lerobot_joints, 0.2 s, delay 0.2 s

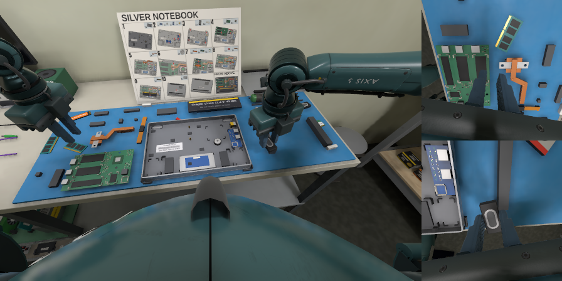R joints 96 41 -100 117 -92 88 54, 398 -160 74, 3 -12 -99, 36 -93 12, 25. L joints 118 75 -120 112 -84 85 119, 398 366 101, 0 -1 -100, 99 -10 0, 18. Torso joints 372. Base. Head 0 52. Camera 105 0 443, 62 0 -78, 0 -100 0
{"right_j1.pos": 96.1, "right_j2.pos": 41.2, "right_j3.pos": -100.1, "right_j4.pos": 116.7, "right_j5.pos": -92.0, "right_j6.pos": 88.5, "right_j7.pos": 54.3, "right_grip.pos": 23, "left_j1.pos": 118.3, "left_j2.pos": 74.5, "left_j3.pos": -120.2, "left_j4.pos": 111.7, "left_j5.pos": -83.7, "left_j6.pos": 84.6, "left_j7.pos": 119.1, "left_grip.pos": 16, "t1.pos": 371.6, "forward.pos": 0.0, "left.pos": 0.0, "turn_left.pos": 0.0, "pan.pos": -0.1, "tilt.pos": 51.5}

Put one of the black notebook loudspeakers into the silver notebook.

{"right_j1.pos": 96.5, "right_j2.pos": 24.3, "right_j3.pos": -101.0, "right_j4.pos": 111.9, "right_j5.pos": -90.0, "right_j6.pos": 92.1, "right_j7.pos": 78.4, "right_grip.pos": 11, "left_j1.pos": 118.5, "left_j2.pos": 74.5, "left_j3.pos": -120.1, "left_j4.pos": 111.7, "left_j5.pos": -83.5, "left_j6.pos": 85.0, "left_j7.pos": 119.1, "left_grip.pos": 16, "t1.pos": 368.9, "forward.pos": 0.0, "left.pos": 0.0, "turn_left.pos": 0.0, "pan.pos": -0.1, "tilt.pos": 51.5}
